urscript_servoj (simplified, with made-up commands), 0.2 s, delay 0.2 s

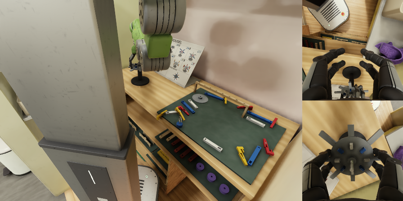R joints -22 23 47 35 128 137 44, 578 -2 129, -3 -2 -100, -28 96 -1, 100, tips 18 -59 148, 18 56 148, -18 57 147, -18 -60 147. L joints -9 -50 79 93 116 156 0, 365 141 156, 10 -6 -99, 56 83 0, 38, tips 18 27 147, 18 -27 147, -18 -27 147, -18 27 147. Torso joints 746. Base. Camera -394 -249 558, 79 13 -60, 16 -99 0
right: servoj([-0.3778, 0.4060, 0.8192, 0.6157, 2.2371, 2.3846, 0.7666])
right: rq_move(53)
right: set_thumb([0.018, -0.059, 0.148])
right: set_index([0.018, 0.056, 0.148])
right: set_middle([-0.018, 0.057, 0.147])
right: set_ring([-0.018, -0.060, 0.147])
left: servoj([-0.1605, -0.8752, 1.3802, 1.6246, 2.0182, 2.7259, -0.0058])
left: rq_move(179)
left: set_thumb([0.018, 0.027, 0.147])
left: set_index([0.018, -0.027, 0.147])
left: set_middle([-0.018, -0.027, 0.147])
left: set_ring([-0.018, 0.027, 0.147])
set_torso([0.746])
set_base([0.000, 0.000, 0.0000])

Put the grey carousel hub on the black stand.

right: servoj([-0.3780, 0.3995, 0.8224, 0.6196, 2.2365, 2.3856, 0.7665])
right: rq_move(40)
right: set_thumb([0.019, -0.062, 0.148])
right: set_index([0.018, 0.060, 0.147])
right: set_middle([-0.018, 0.061, 0.147])
right: set_ring([-0.018, -0.064, 0.147])
